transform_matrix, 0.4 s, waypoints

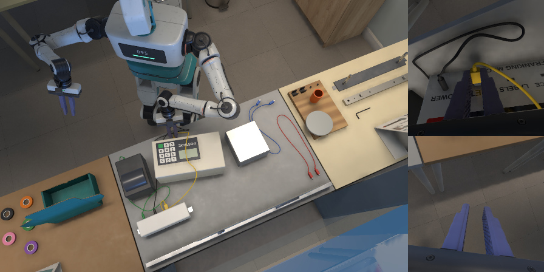R 409 -332 210, 42 -11 -90, 13 -98 18, 24. L 388 160 55, 41 16 -90, -36 93 0, 16. Base. Camera 832 436 1458, -33 -9 -94, -21 98 -1
right matrix: 0.896 0.132 0.423 0.409 0.194 -0.975 -0.107 -0.332 0.398 0.179 -0.900 0.210; gripper: 0.024
left matrix: -0.837 -0.360 0.413 0.388 -0.323 0.933 0.160 0.160 -0.442 0.000 -0.897 0.055; gripper: 0.016
base: 0.000 0.000 0.000

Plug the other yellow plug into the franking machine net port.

right matrix: 0.897 0.132 0.423 0.409 0.195 -0.975 -0.108 -0.332 0.398 0.179 -0.900 0.210
left matrix: -0.833 -0.362 0.418 0.400 -0.324 0.932 0.160 0.165 -0.448 -0.002 -0.894 0.055; gripper: 0.009
